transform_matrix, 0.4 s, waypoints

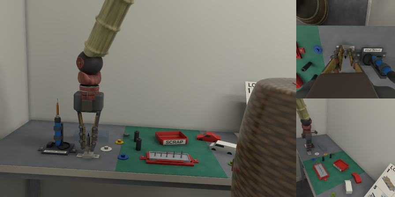R 698 -25 850, 0 0 -100, 79 61 0, 20. Camera 97 529 1197, 54 -81 -21, -82 -56 7
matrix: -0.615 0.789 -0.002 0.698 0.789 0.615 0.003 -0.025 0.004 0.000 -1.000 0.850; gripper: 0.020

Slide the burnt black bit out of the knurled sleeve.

matrix: -0.615 0.788 -0.002 0.699 0.788 0.615 0.003 -0.025 0.004 0.000 -1.000 0.845; gripper: 0.010
